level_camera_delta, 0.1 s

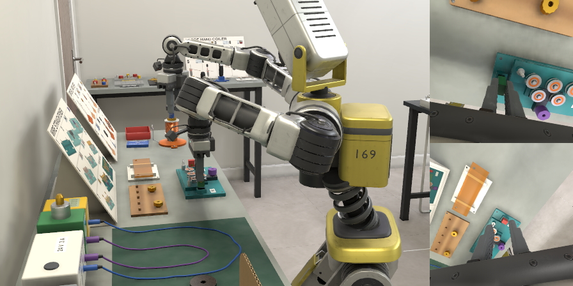R -138 380 1741, 0 100 0, 57 0 82, 27. L -52 530 1492, 0 100 0, -18 0 98, 13. Base. Camera 1413, 0 28 96, 100 1 0

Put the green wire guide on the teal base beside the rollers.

R500500500 L501502500500500500487 B500500500
